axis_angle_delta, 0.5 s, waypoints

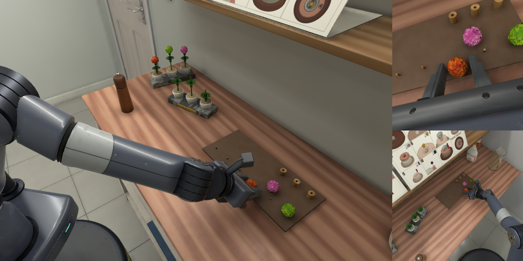R 691 209 31, 53 52 -67, 70 -71 1, 40. Base. Camera 653 -194 568, -17 73 -66, 98 19 -4

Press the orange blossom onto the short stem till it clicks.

position: -0.1 0.0 0.0; rotation: 0.41 0.46 0.79 0.6; gripper: 3.2
base: 0.0 0.0 0.0
